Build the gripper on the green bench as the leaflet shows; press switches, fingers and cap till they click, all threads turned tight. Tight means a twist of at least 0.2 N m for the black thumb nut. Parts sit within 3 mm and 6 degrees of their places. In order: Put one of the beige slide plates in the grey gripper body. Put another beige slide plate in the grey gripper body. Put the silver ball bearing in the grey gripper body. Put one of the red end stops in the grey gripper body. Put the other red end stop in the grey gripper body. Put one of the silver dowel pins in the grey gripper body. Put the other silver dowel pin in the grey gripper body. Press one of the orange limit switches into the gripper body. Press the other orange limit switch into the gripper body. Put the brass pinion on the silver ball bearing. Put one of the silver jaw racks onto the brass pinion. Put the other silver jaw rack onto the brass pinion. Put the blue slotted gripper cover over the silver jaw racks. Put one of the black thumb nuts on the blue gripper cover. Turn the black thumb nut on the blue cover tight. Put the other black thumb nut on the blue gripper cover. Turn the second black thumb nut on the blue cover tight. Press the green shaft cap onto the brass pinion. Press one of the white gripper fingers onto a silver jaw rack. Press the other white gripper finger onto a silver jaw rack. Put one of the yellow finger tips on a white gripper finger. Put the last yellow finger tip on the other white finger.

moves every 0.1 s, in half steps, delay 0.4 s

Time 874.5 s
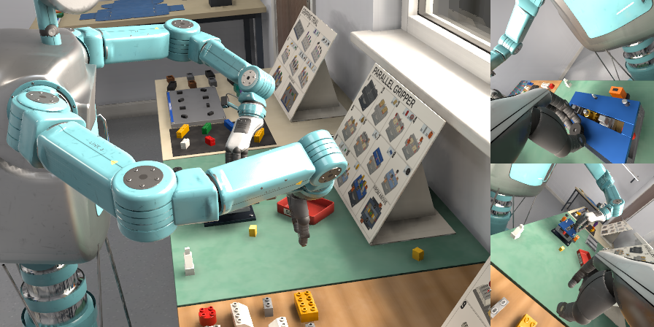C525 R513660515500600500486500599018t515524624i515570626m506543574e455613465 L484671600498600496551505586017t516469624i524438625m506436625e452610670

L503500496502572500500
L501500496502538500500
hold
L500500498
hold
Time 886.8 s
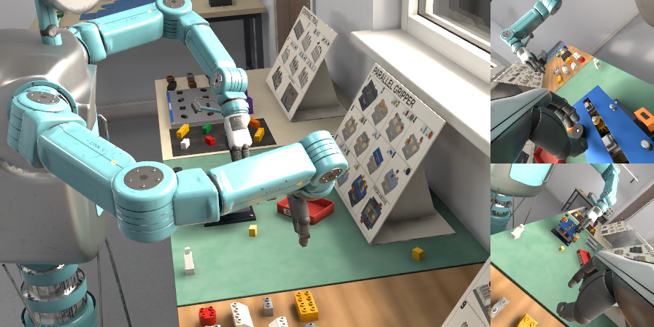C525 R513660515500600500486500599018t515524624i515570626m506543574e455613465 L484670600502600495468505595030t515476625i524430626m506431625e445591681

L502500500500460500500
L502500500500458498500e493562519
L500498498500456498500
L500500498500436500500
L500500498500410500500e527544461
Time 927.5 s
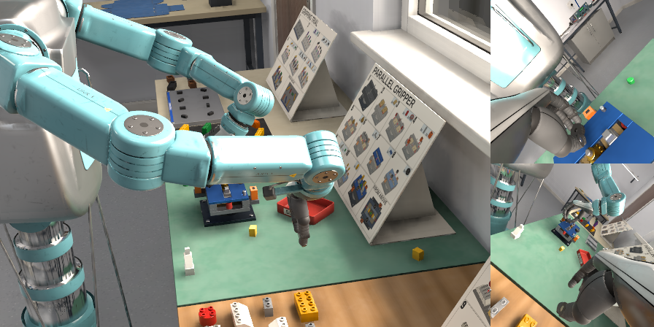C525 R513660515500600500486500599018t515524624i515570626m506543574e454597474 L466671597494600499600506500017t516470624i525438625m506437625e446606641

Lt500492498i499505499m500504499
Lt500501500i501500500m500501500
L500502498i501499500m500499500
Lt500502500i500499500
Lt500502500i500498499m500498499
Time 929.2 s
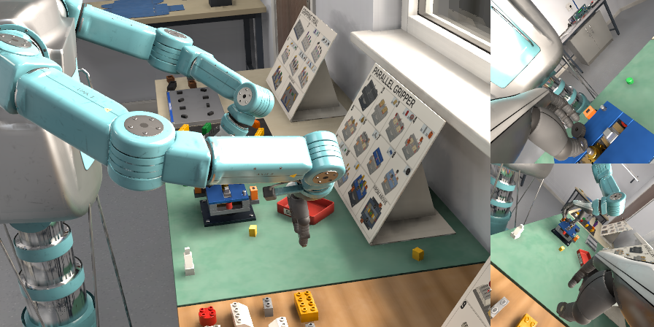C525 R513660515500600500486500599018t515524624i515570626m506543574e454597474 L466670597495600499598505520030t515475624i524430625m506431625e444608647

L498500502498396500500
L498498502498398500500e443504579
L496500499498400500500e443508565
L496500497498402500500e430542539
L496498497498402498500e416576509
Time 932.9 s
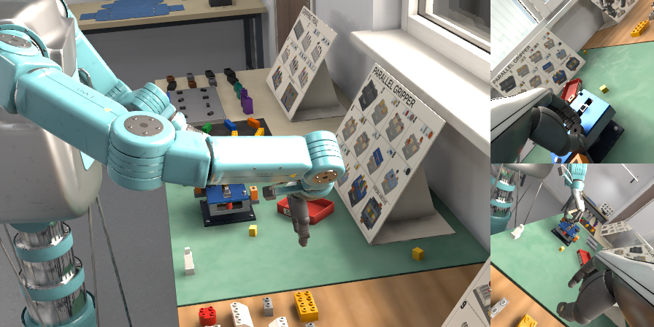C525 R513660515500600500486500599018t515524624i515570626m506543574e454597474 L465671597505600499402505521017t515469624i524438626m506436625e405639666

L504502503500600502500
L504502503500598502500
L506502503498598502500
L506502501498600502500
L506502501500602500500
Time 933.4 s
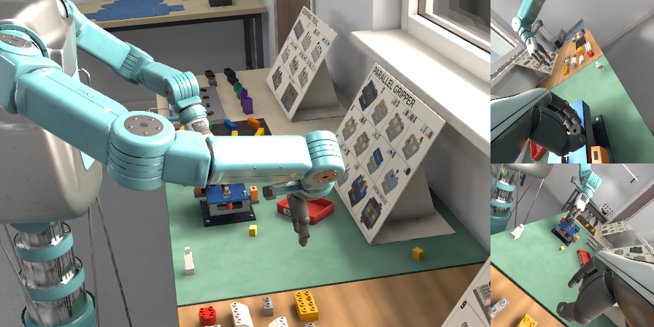C525 R513660515500600500486500599018t515524624i515570626m506543574e454597474 L465671597502600497460504592017t515469624i524438626m506436625e417620681

L504502499500604500500
L504502499500606500500
L504502497500606500500
L504502497502604500500
L503502496502600500500
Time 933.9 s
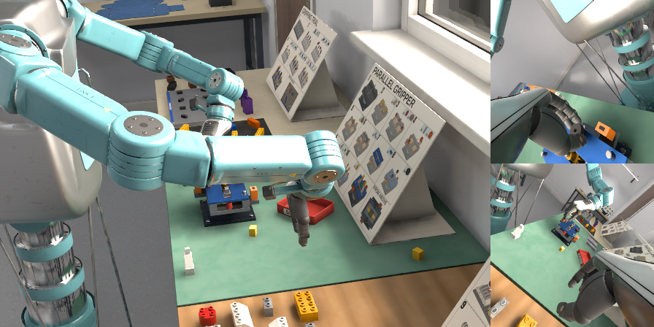C525 R513660515500600500486500599018t515524624i515570626m506543574e454597474 L466671597498600496549505587017t516469624i524438626m506436625e433614668

L503502496502590500500
L501502496502572500500
L501502496500540500500
hold
hold
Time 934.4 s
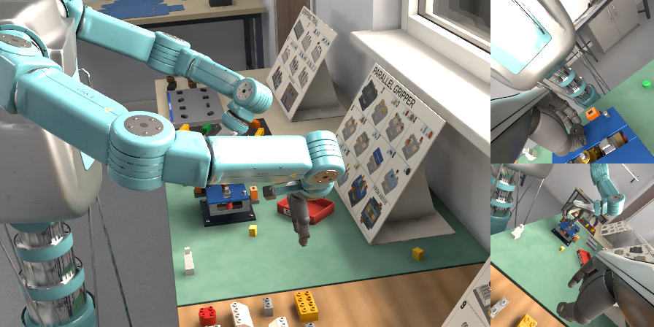C525 R513660515500600500486500599018t515524624i515570626m506543574e454597474 L466671597495600499599505515017t516469624i524438626m506436625e444609644

hold
Lt499488497i499507498m500505499
Lt500497500i500502500m500501500
Lt500501500i500499500m500499500
Lt500501500i499499500m500499500
L500502498t500502499i499498499m500498499
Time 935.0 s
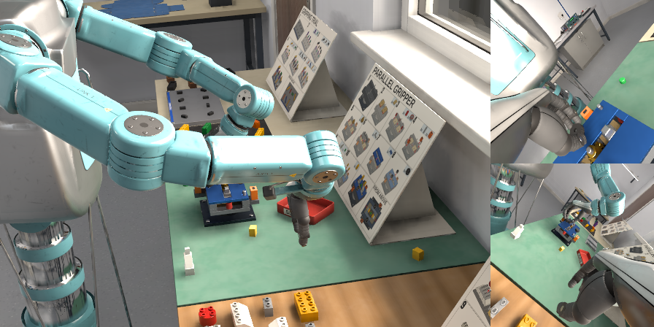C525 R513660515500600500486500599018t515524624i515570626m506543574e454597474 L466671597494600500600506497017t517469624i524438626m506436625e445608639

Lt500502500i500498500m500497500
Lt499505500i500494500m500495500
Li500494499
Lt499503500i499497499m500499500
Lt499501500
L500500500500492500500e501494506
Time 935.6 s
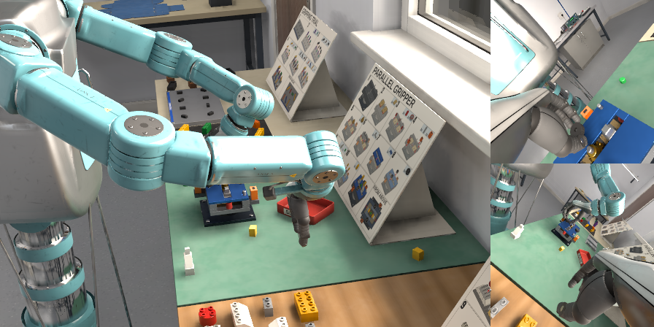C525 R513660515500600500486500599018t515524624i515570626m506543574e454597474 L466671597495600500600505497024t517472624i524434626m506432625e445608639

L500496500500464500500e498500530
L500494502500436500500
L499494504500414500500
L499496504500402500500
L498498502500396500500e454522601
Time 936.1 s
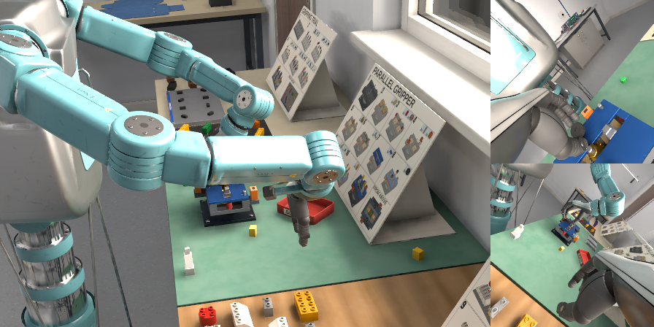C525 R513660515500600500486500599018t515524624i515570626m506543574e454597474 L466671597495600500600505503030t516476624i524430625m506430625e445607642

L498498502498396500500
L498498502498396500500
L498500502498396500500
L498500500498396500500
L496500497498398500500e435526550
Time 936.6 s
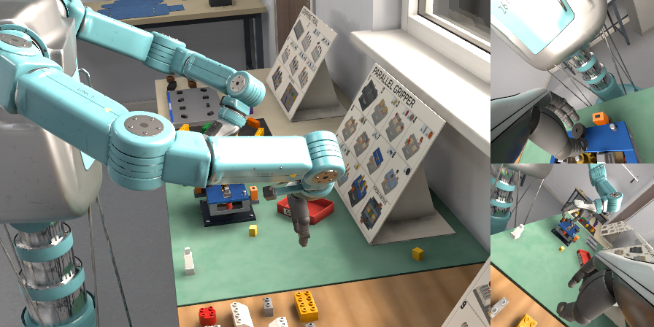C525 R513660515500600500486500599018t515524624i515570626m506543574e454597474 L466670597497600497565504576030t516476624i523430625m506430625e435613666

L496498497498398498500e422556522
L498498498498396498500
L500500500498396498500
L500500498500396498500
L502498498500394498500
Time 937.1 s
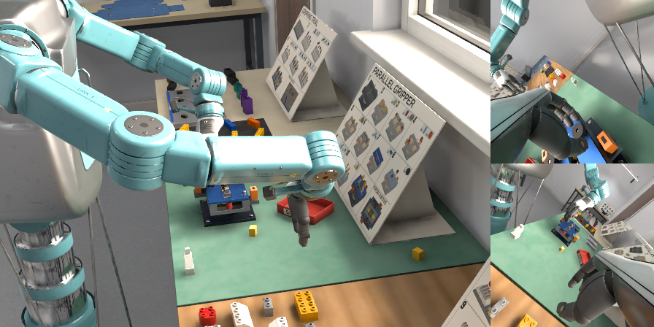C525 R513660515500600500486500599018t515524624i515570626m506543574e454597474 L465670597500600496475504597030t516476624i523430625m506430625e417621680

L502498498500394498500
L500500498502394498500
L500504498502398498500
L500506498502410498500e501528401
L498508498502430500500
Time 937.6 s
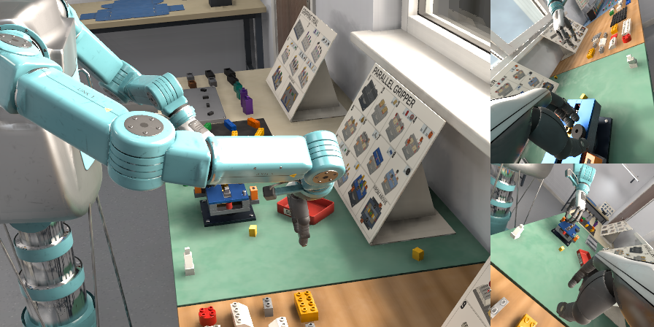C525 R513660515500600500486500599018t515524624i515570626m506543574e454597474 L465670597504600497407505536030t516476624i523430625m506430625e404639667

L498504500504462501500
hold
L500500500
hold
Lt500496500i500503500m500503500
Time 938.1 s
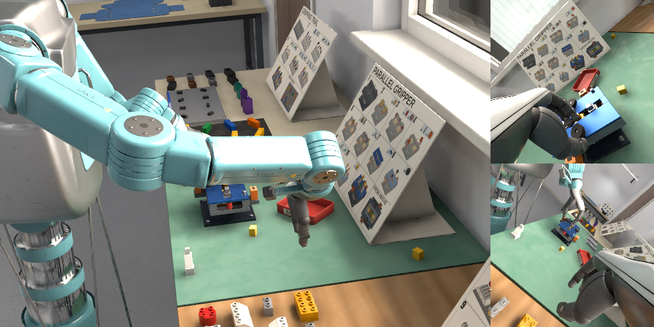C525 R513660515500600500486500599018t515524624i515570626m506543574e454597474 L465671597505600501409505460030t516476624i523430625m506430625e403646645

Lt500495500i500504500m500504500
Lt500495500m500504500
Lt499495500i500504500m500504500
Lt499496500i500504500m500504500
Lt500501500m500499500
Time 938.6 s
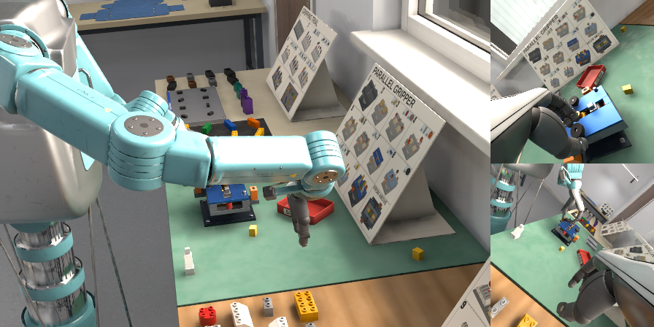C525 R513660515500600500486500599018t515524624i515570626m506543574e454597474 L465671597505600503409505458026t516473624i523432625m506433625e403646644

Lt501494498i500501499m500502499
Lt501486496i499504499m500505498
Lt501483495i499506498m500508497
Lt501487496i499505499m500506498
L500500500500508500500t501487496i499506498m499507497
L500500500500536500500m499507498
L502500502500564500500e502482579
L502500502498586500500
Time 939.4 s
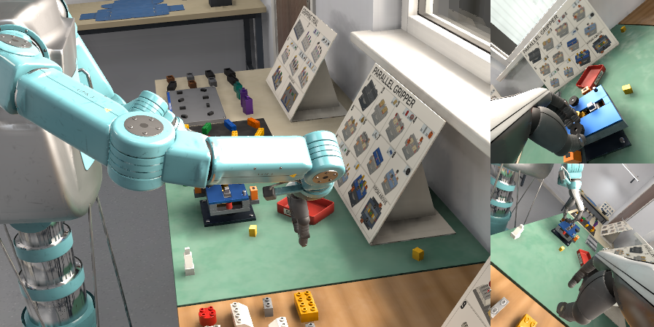C525 R513660515500600500486500599018t515524624i515570626m506543574e454597474 L465671597505600503409505458019t516469624i524435625m507435625e403646644

L502500502498598500500t500485496
L500500500500604500500t500483494i499507498m500507497e522440608
L500502500500604500500t500481494i499508498m500508497
L502502500500604502500
L502502500497604504500
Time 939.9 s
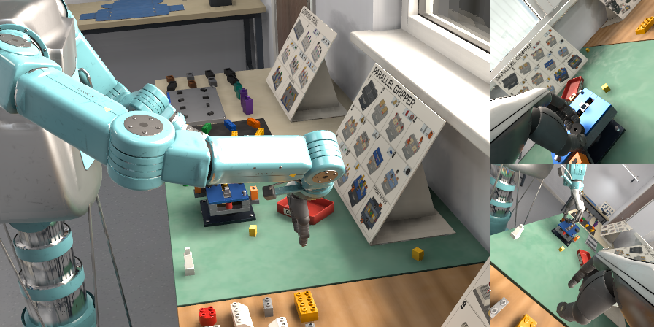C525 R513660515500600500486500599018t515524624i515570626m506543574e454597474 L465671597505600500402505518018t516469624i523436625m506436625e404640664

L502502500498602502500
L502502500498598502500
L504502501500598502500e558468475
L504502499500600502500
L502502498500602502500
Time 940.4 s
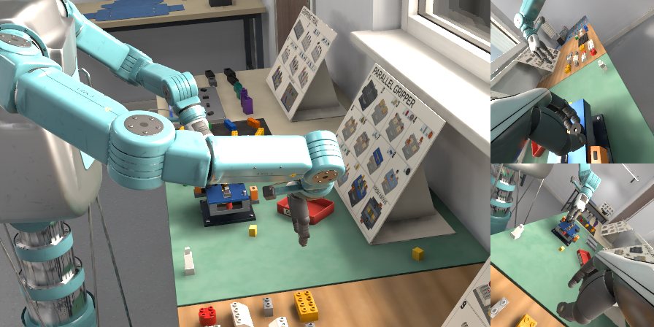C525 R513660515500600500486500599018t515524624i515570626m506543574e454597474 L465671597502600496457504590017t516469624i523436625m505437625e416621681

L502502498500604502500
L503502496500606500500t498482494
L501502496500606500500
L501502496502604500500
L501502496502602500500
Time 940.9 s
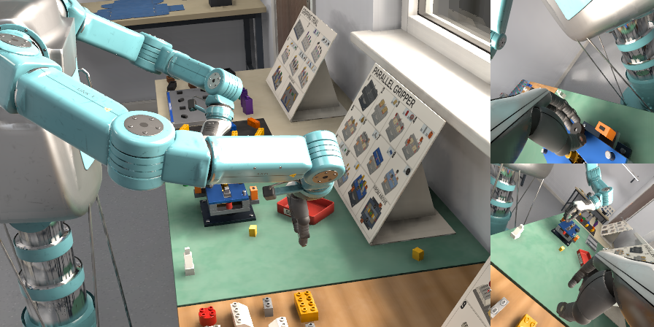C525 R513660515500600500486500599018t515524624i515570626m506543574e454597474 L466671598498600495546505589017t517469624i524436625m505437625e432615669

L501502496502592500500
L501502496502576500500e522476428
L498502498502546500500
L498500498502518500500
hold
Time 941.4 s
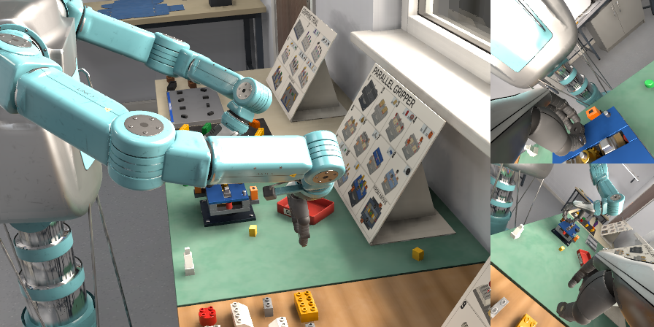C525 R513660515500600500486500599018t515524624i515570626m506543574e454597474 L466671597495600498598505518017t516468624i524436625m505436625e444609644

hold
Lt499491498i499504499m500504499
Lt500499500i500500501m500501500
Lt500501500i500499500m500499500
Lt500501500i500498500m500498500
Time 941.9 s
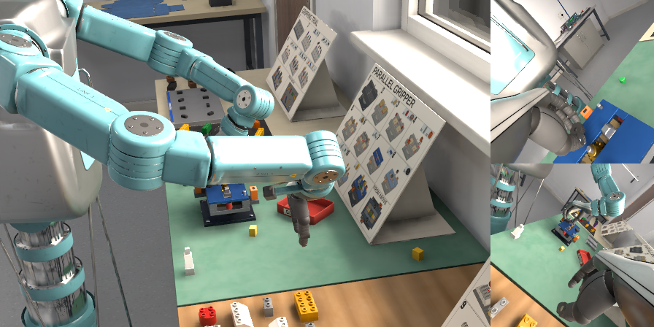C525 R513660515500600500486500599018t515524624i515570626m506543574e454597474 L466671597495600500600505497018t516469624i523436625m505436625e445607639

L500502500t499501499i500498499m500497499
Lt499502500i500497500m500497500
Lt499503500i500497500
Li500499500
Lt500503500m500499500
Lt499502500m501499500
L500498500500484500500i500499500m501499500
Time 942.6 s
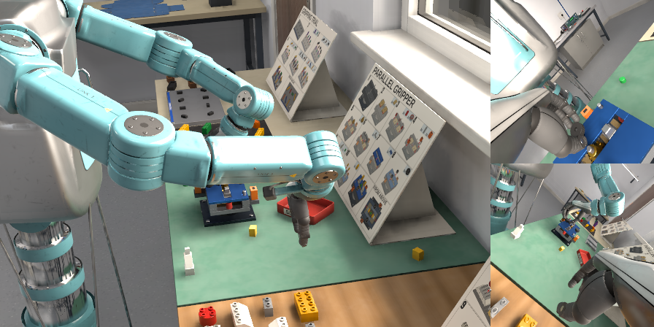C525 R513660515500600500486500599018t515524624i515570626m506543574e454597474 L466671597495600500600505497026t516473624i524431625m506433625e445607639

L500496500500456500500
L500496502500428500500m500499500
L499496504500410500500
L499496504500400500500e463522600
L500496502498396500500
L498498502498396500500
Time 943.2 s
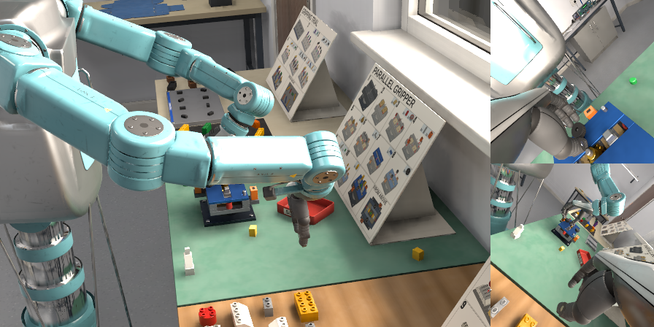C525 R513660515500600500486500599018t515524624i515570626m506543574e454597474 L466671597495600499596505526029t515475624i524431625m506431625e444609646

L498500502498396500500
L498500500498396500500e437510580
L498500500498396500500
L496500499498398500500e432530543
L496500497498400498500
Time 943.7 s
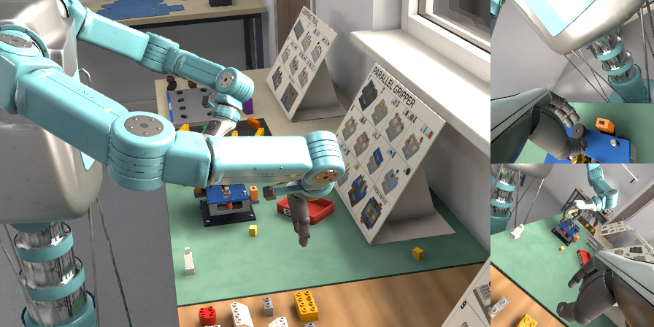C525 R513660515500600500486500599018t515524624i515570626m506543574e454597474 L466670597498600496535504594030t515475624i524431625m506431625e430615671

L496500497500400498500
L498498498500398498500e443568474
L501498496498396498500
L502498498500396498500
L502500498500396498500
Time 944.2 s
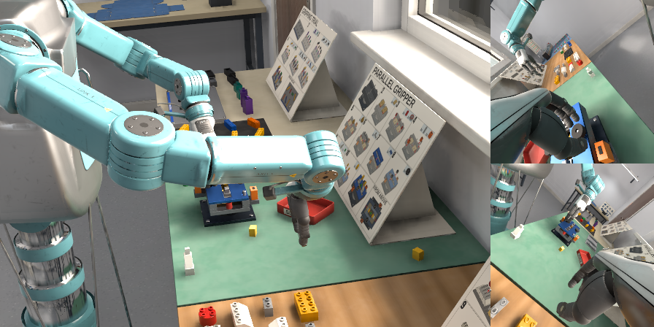C525 R513660515500600500486500599018t515524624i515570626m506543574e454597474 L465670597502600497445504584030t515475624i524431625m506431625e414623681

L500502498502394498500
L498504498502400498500e490544390
L500506498502412498500e506522406
L500506498504436501500
L498504498504468501500
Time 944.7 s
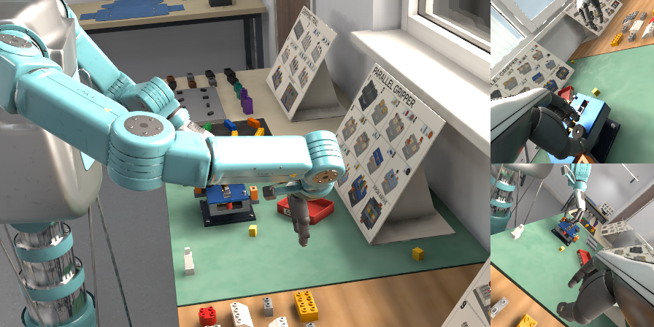C525 R513660515500600500486500599018t515524624i515570626m506543574e454597474 L465670597504600499400504504030t515475624i524431625m506431625e404642661

hold
hold
hold
Lt500495500i500504500m500504500
hold
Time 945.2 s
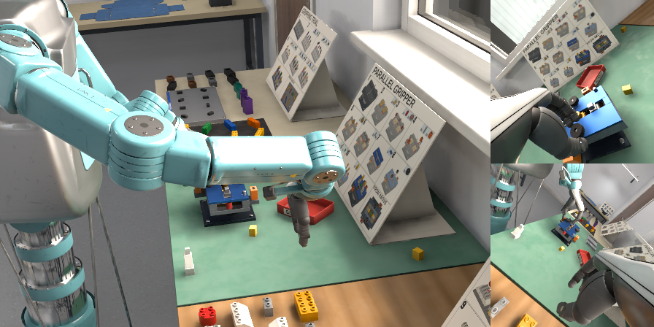C525 R513660515500600500486500599018t515524624i515570626m506543574e454597474 L465671597505600502410505458030t515475624i524431625m506431625e404645646

Lt500495500i500504500m500504500
Lt500495500i500504500m500504500
Li500504500m500499500
L500500500t500499500i500499500m500501500
Lt500493498i500502499m500504499
Lt501487495i499505498m500507497
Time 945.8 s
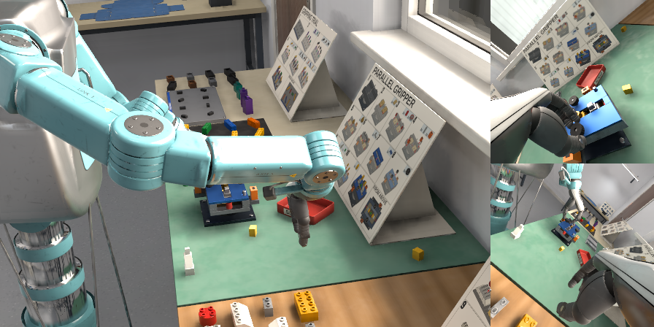C525 R513660515500600500486500599018t515524624i515570626m506543574e454597474 L465671597505600503409505458021t515471625i524435625m506434625e405645646

L500500500500514500500i499507498
L500500500500542500500t501486496i499507498m500508497
L502500502500570500500e503478583
L502500502500590500500
L500500502498600500500t501484495
L500500502498602500500t501482494i499507498m499508497e523436604
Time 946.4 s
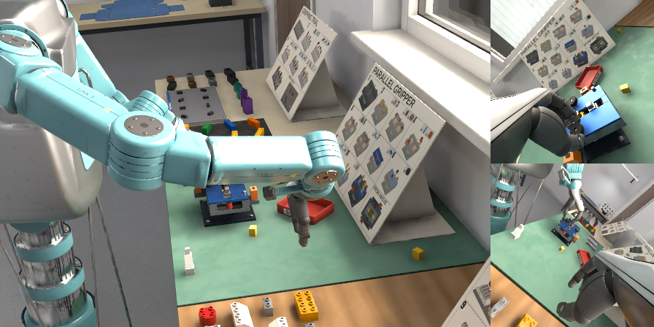C525 R513660515500600500486500599018t515524624i515570626m506543574e454597474 L465671597505600502404505471018t515469624i524436625m506435625e404645650

L500502502500604502500t502480493i499508498
L502502500500604502500m500509497
L502502500498602502500
L502502500498598502500
L502502500500596502500
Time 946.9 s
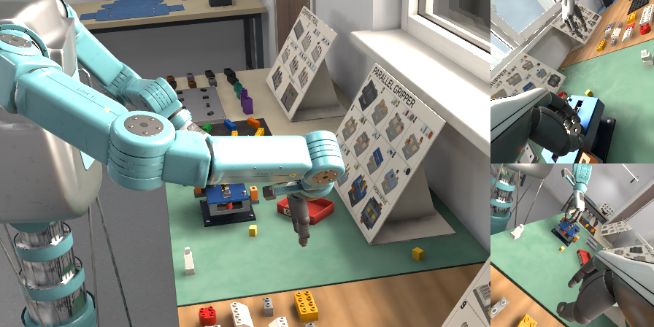C525 R513660515500600500486500599018t515524624i515570626m506543574e454597474 L465671597504600498418505557017t515469624i524437625m506436625e409631676

L504502501500596502500e554472471
L504502499500598502500
L502502498500602502500
L502502498500604502500
L502502498500604502500
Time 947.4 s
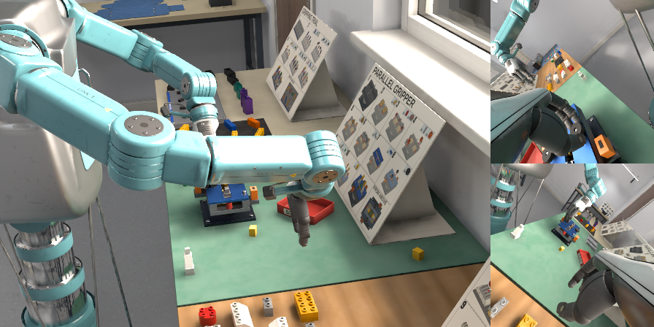C525 R513660515500600500486500599018t515524624i515570626m506543574e454597474 L466671597501600496494504600017t516469624i524437625m507436625e424615680

L501502496502604500500t500481494
L501502496502604500500
L501502496502602500500e542472397
L500502498502592500500
L500502498504574501500
